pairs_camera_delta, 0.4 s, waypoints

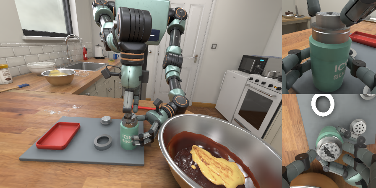R -32 58 386, -6 92 39, 9 -38 92, 42, tips 0 -29 145, 12 29 147, -12 31 147. L -34 128 421, -82 33 -47, -57 -35 74, 51, tips 0 34 145, 12 -34 146, -12 -34 146. Base. Camera 1249, 6 -92 -38

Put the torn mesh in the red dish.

R: position x=-1 y=+6 z=+3 rotation rx=-0.1 ry=+0.0 rz=-0.1 grip=-28 thumb thumb_x=+0 thumb_y=+15 thumb_z=-3 index index_x=+0 index_y=-13 index_z=-2 middle middle_x=+0 middle_y=-12 middle_z=-2 | L: position x=+0 y=+0 z=+0 grip=-15 thumb thumb_x=+0 thumb_y=-34 thumb_z=-13 index index_x=+0 index_y=+28 index_z=-8 middle middle_x=+0 middle_y=+28 middle_z=-8 | base forward=+0 left=+0 turn_left=+0.0
